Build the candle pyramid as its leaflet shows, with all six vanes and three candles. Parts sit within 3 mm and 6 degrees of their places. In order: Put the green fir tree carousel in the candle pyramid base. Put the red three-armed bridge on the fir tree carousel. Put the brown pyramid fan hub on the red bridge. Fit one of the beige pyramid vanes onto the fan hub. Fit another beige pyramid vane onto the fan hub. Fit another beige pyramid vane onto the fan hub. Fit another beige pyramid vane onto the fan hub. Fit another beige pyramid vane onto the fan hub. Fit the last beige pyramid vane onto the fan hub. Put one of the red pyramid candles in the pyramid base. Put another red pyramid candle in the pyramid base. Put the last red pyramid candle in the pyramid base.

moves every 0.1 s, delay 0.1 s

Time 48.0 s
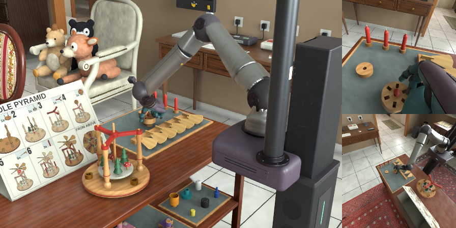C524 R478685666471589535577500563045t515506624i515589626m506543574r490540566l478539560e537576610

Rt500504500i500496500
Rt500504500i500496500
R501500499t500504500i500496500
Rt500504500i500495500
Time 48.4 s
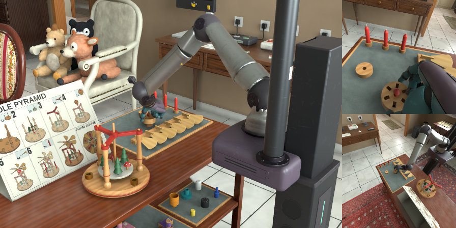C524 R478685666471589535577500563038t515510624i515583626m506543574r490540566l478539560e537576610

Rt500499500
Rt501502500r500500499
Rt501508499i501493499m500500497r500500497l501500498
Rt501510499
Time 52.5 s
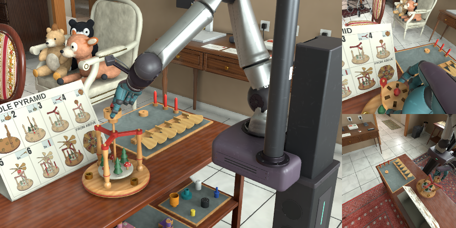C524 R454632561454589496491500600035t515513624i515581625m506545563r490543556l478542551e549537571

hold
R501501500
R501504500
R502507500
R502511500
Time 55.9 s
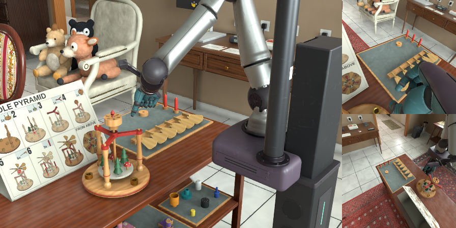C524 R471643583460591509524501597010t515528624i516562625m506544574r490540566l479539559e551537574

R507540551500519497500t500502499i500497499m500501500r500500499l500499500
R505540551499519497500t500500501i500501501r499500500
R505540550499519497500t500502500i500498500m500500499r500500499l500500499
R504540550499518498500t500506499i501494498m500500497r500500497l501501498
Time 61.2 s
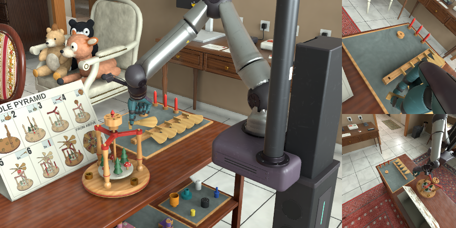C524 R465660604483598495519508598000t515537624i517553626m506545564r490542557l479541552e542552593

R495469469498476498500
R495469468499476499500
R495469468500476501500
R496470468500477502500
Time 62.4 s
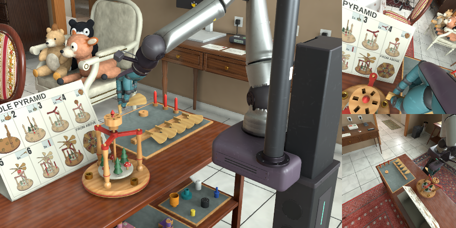C524 R460630573483597484441503580000t515537624i517553626m506545564r490542557l479541552e565537580

R499490482498487505500
R501501489499492503500
R502507494499496502500
hold
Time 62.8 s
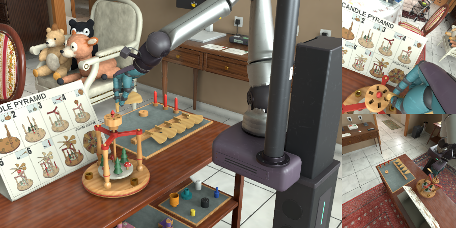C524 R459627567481596480429501571000t515537624i517553626m506545564r490542557l479541552e569536581

hold
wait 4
R502497500
hold
hold
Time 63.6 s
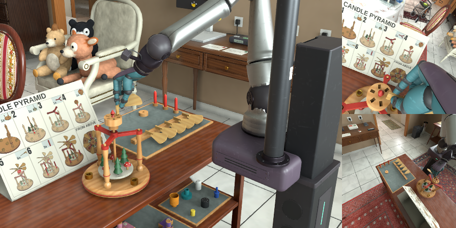C524 R459629567481596480429500570000t515537624i517553626m506545564r490542557l479541552e568537581

hold
R503499500499501500500
R503499500499503500500
R502499500499505500500
R502499500499505501500
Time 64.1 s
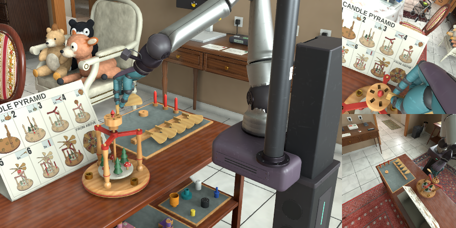C524 R459628567481596480430501571000t515537624i517553626m506545564r490542557l479541552e568537581

R502500500
R502501500
R502502500
R502503499
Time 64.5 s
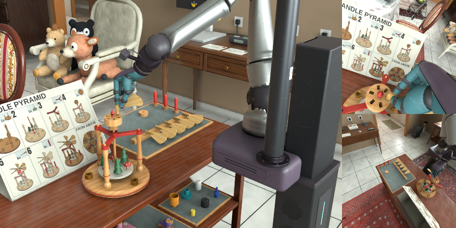C524 R459629567480596480433501574000t515537624i517553626m506545564r490542557l479541552e568536580

R502503499
R502502499
hold
hold
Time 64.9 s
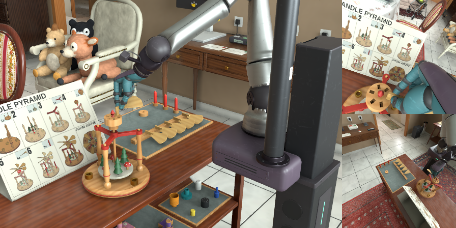C524 R459630567480596480433501574000t515537624i517553626m506545564r490542557l479541552e567536580

hold
R503503499
R503507499500501500500
R503510499500503500500t502508498i501493498r500501500
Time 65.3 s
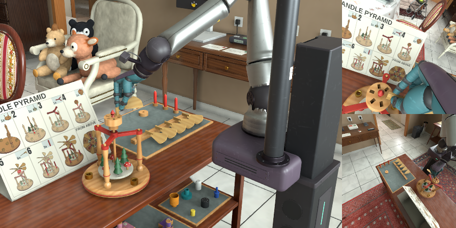C524 R459631567480596480433501574000t515537624i517553626m506545564r490542557l479541552e566536580

R504509498500506500500
R505505496500512500500
R506501495500518501500
R506499494500522501500
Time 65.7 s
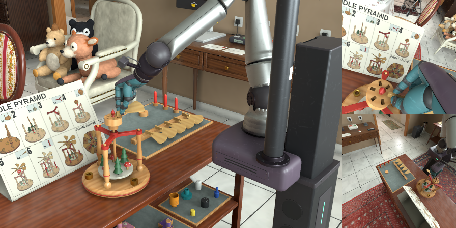C524 R460634567478596482440502580000t515537624i517554626m506545564r490542558l479541552e564536579

R506499493500523501500
R505499493500524500500
R505499492500524500500
R505500492500524500500
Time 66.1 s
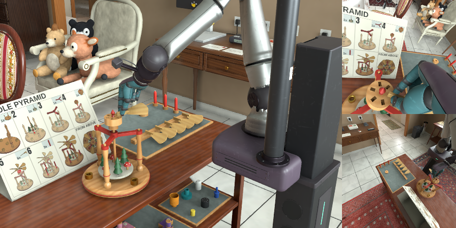C524 R461634565473596488464501593000t515537624i517554626m506545564r490542558l479541552e558535574

R505500492500524500500
R504500492500524500500
R503500492500523500500
R503500492500523500500
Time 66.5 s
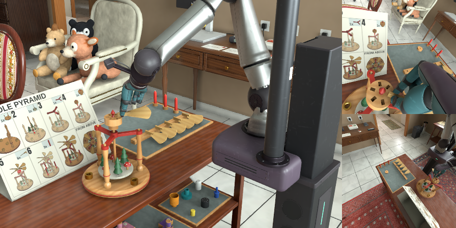C524 R462634563471596496492501600000t515537624i517554626m506545564r490542558l479541552e550537572

R502500492500523500500
R502500491500524500500
R501500492500523500500
R501500493500520500500
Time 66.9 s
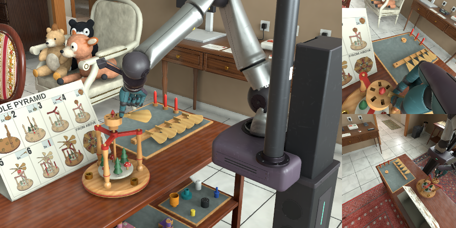C524 R462634560471596504519501598000t515537624i517554626m506545564r490542558l479541552e542540570

R501500495500515500500
hold
hold
R502500499
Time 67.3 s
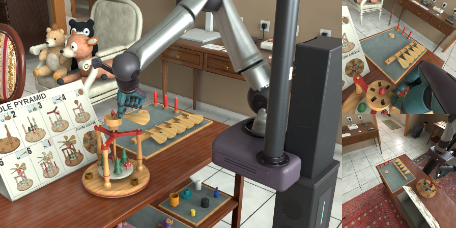C524 R462634559472596509535501594000t515537624i517554626m506545564r490542558l479541552e535542569

hold
hold
hold
hold
R501501499
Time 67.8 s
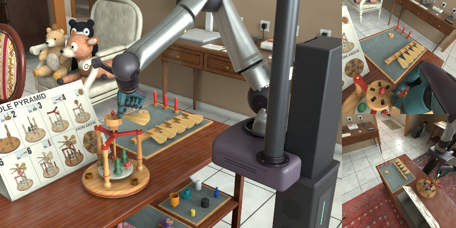C524 R462634559472596509535501594000t515537624i517554626m506545564r490542558l479541552e535542569

hold
hold
R502501499
hold
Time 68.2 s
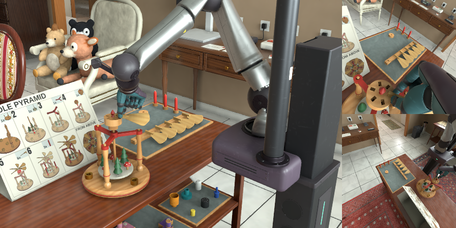C524 R462634559472596509535501594000t515537624i517554626m506545564r490542558l479541552e535542569

hold
Rt501503499i500496499
Rt500499500i500499500
Rt500498500i500502500
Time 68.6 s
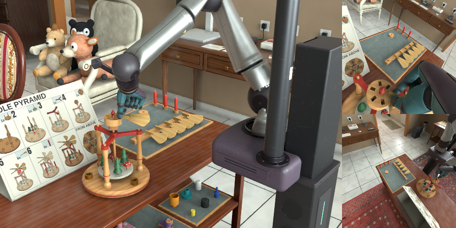C524 R462634559472596509535501594000t515537624i516554626m506545564r490542558l479541552e535543569

Rt500496500i500505500
Rt500492500i499513500m500499503r500500502l500499502
Rt500492500i498515499m500499505r500500503l500498503
Rt500497500i499508499m500500506r500500504l501498503
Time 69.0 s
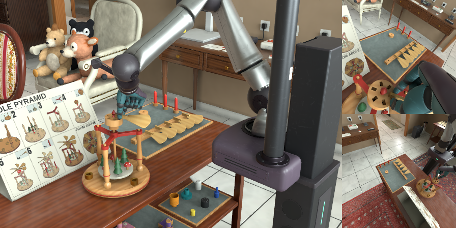C524 R462634559472596509535501594007t515530625i516560627m506544566r490542559l478541553e535543569

Rt500501500i499501499m500500502r500498506l501498503
R501497499i500497500m500500502r500498504l501499503
R502491499t500502500m500500502r500499503l500500502
R503487503500501500500r500500502l500500502
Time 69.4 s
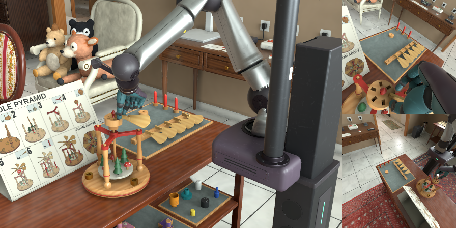C524 R461634559472596509535501594010t515529625i515564626m507544570r490540564l479538557e535543569

R505486509500502500500m500500502
R507494519500503500500m500500502
R511507530500504501500l500501501
R515520540500505501500m500500502
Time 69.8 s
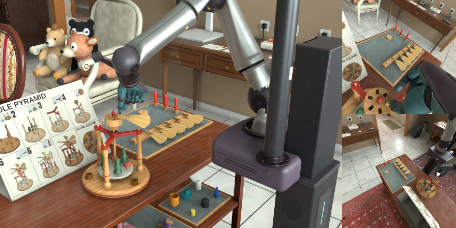C524 R463630563473596510538501593008t515530625i516563626m507544573r490540566l479538559e538541569

R518528548500507501500
R519532552501508501500
R520534554501508501500
R520534555501508501500
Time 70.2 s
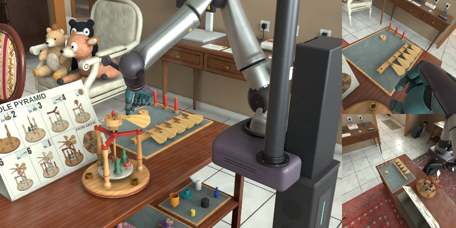C524 R468640580473595513545501589008t515530625i516563626m507544574r490540566l478539560e542541574

R520534555501508501500
R520533554501508501500
R520533554501507501500
R520533554501507501500e493526536
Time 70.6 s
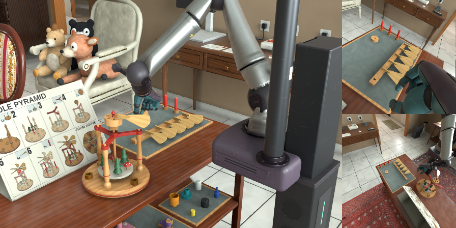C524 R474651598473595516553501585008t515530625i516563626m507544574r490540566l478539560e542544581

R520534555501508501500
R519534555501508501500
R519534554501508501500
R516534549501507501500
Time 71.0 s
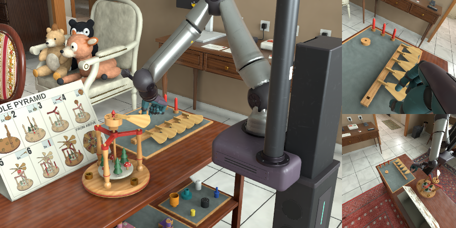C524 R480663618474595519560500580008t515530625i516563626m507544574r490540566l478539560e542550590

R511536542501505501500
R505534531501503500500
R500528519500502500500
R498518509
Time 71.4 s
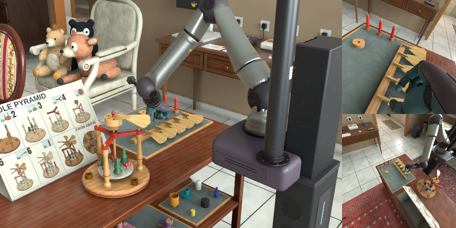C524 R483675632475594521565500576008t515530625i516563626m507544574r490540566l478539560e540557598

R499509502
R500504500
hold
hold
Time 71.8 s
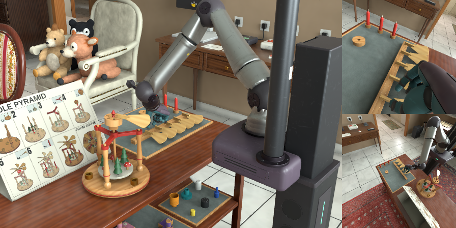C524 R482678633475594521565500576008t515530625i516563626m507544574r490540566l478539560e538561600

hold
R499504500
R497509502
R495516504501499501500
R494521505
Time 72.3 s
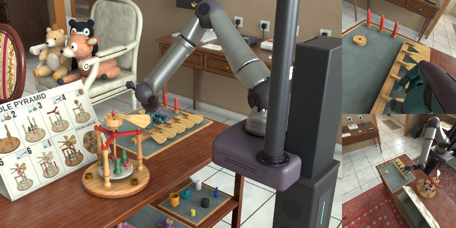C524 R481680634475594521565500576008t515530625i516563626m507544574r490540566l478539560e537562600

R495520505
R497516503
R499509501
R501505499500500500500
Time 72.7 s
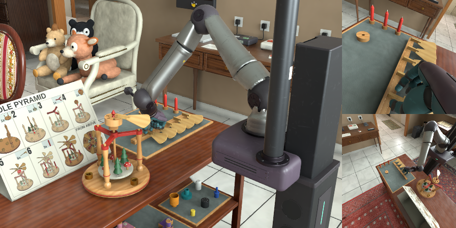C524 R479686636474594522565500576008t515530625i516563626m507544574r490540566l478539560e534567602

R501502499
Rt500505500i500494500
hold
Rt500505500i501493500
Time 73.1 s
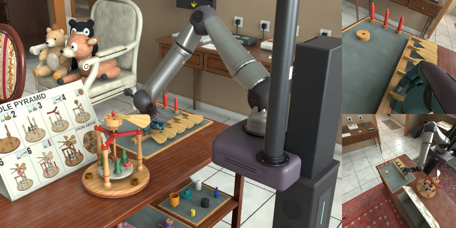C524 R479687636474594522565500576005t515533625i515561626m507544574r490540566l478539560e533568603

Rt500505500i501493500
Rt500505500i501493500
Rt500505500
Rt500504498i501494498
